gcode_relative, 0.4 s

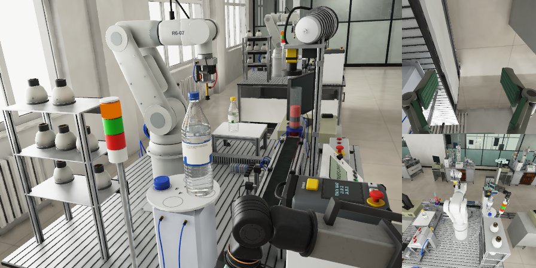R 740 200 271, 19 -1 -98, 4 100 0, 88. Base. Camera 579 697 839, 36 -87 -33, -93 -36 -6

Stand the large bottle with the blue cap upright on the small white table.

G91 G1 X23.8 Y-58.1 Z74.8 A-0.3 B-5.8 C-1.2 S85.0
